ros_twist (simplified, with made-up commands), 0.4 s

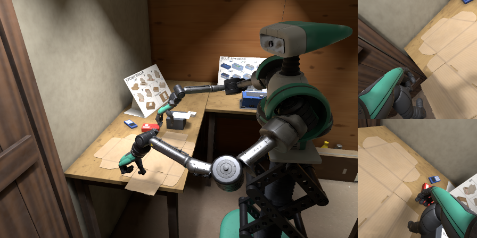R 594 -221 887, -13 0 -99, 99 -5 -13, 55, tips 15 12 124, 21 82 126, 4 82 125, -12 83 122, -27 85 109. L 621 226 883, -11 2 -99, -98 17 11, 27, tips 16 -18 106, 17 -76 108, 6 -44 74, -10 -40 66, -22 -39 60. Base. Camera 262 979 1572, 18 -87 -46, -98 -20 -1

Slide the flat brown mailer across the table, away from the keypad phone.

right_twist: {linear: {x: 0.000, y: -0.040, z: -0.130}, angular: {x: -0.01, y: 0.04, z: 0.00}}
right_gripper: {position: 0.055}
right_thumb: {thumb_x: 0.000, thumb_y: 0.000, thumb_z: 0.000}
right_index: {index_x: 0.000, index_y: 0.000, index_z: 0.000}
right_middle: {middle_x: 0.000, middle_y: 0.000, middle_z: 0.000}
right_ring: {ring_x: 0.000, ring_y: 0.000, ring_z: 0.000}
right_little: {little_x: 0.000, little_y: 0.000, little_z: 0.000}
left_twist: {linear: {x: 0.081, y: -0.023, z: -0.154}, angular: {x: 0.01, y: 0.02, z: -0.06}}
left_gripper: {position: 0.027}
left_thumb: {thumb_x: 0.000, thumb_y: 0.000, thumb_z: 0.000}
left_index: {index_x: 0.000, index_y: 0.000, index_z: 0.000}
left_middle: {middle_x: 0.000, middle_y: 0.000, middle_z: 0.000}
left_ring: {ring_x: 0.000, ring_y: 0.000, ring_z: 0.000}
left_little: {little_x: 0.000, little_y: 0.000, little_z: 0.000}
cmd_vel: {linear: {x: 0.000, y: 0.000}, angular: {z: 0.000}}
